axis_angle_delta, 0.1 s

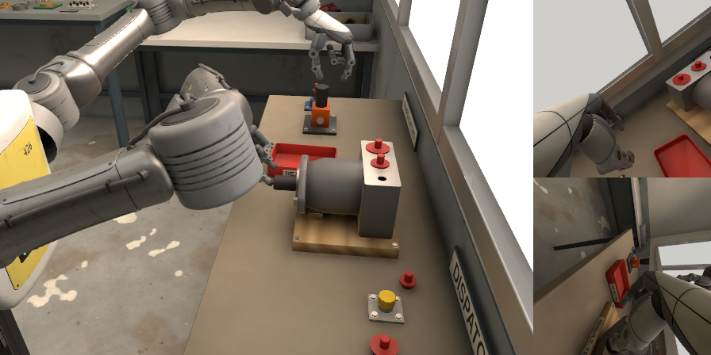R 540 180 88, 69 -14 -71, 20 98 1, 32, tips 13 17 134, 16 85 135, 7 47 80, -11 43 71. L 699 383 224, 0 -1 -100, -99 17 0, 24, tips 14 -23 134, 16 -79 135, 7 -47 80, -11 -43 71. Base. Camera 506 -654 595, 3 85 -53, 100 -4 -1

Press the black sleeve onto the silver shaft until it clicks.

right position: -0.4 0.0 -0.2; rotation: -0.13 -0.20 0.97 1.8; gripper: 3.2; thumb: 0.0 0.0 0.0; index: -0.1 0.0 0.0; middle: 0.0 0.0 0.0; ring: 0.0 0.0 -0.1
left position: 0.1 0.0 -0.1; rotation: 1.00 -0.02 0.07 0.1; gripper: 2.4; thumb: 0.0 0.0 0.0; index: 0.0 0.1 0.0; middle: 0.0 -0.1 -0.1; ring: 0.0 0.0 0.0
base: 0.0 0.0 0.0
